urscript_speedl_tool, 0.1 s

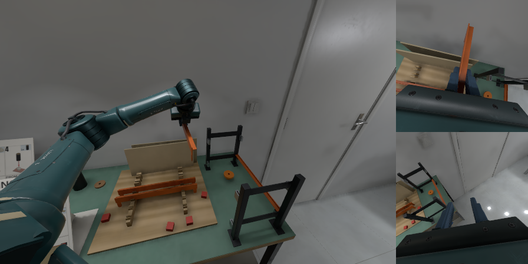R 448 122 127, 16 65 74, 98 -2 -19, 40. L -66 237 556, -15 77 62, 97 1 23, 15. Base. Head 23 27. Camera 571, 0 45 89, 100 0 0

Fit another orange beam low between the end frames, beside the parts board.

speedl(in_tool([0.000, 0.000, 0.000, 0.00, 0.00, 0.00]), a=5) # right
rq_move(163) # right
speedl(in_tool([0.000, 0.000, 0.000, 0.00, 0.00, 0.00]), a=5) # left
rq_move(255) # left
set_base([0.003, 0.044, -0.09])
set_head([0.00, 0.00])
